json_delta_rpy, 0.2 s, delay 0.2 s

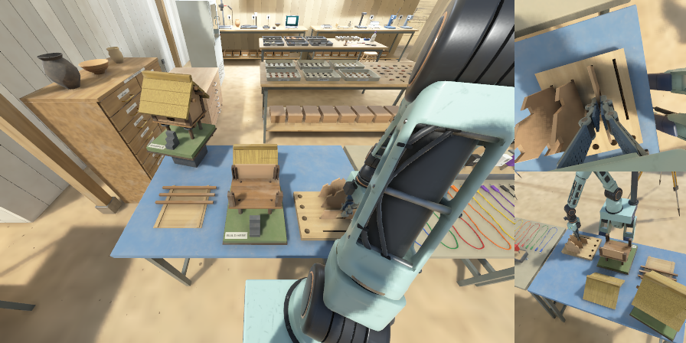R 347 -210 55, -1 -1 -100, -100 1 1, 4. Base. Head 0 47. Camera 0 135 652, 69 0 -73, 0 -100 0

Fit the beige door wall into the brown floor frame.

{"arm": {"position": {"x": 0.0, "y": 0.1, "z": 12.9}, "grip": 0.00}}
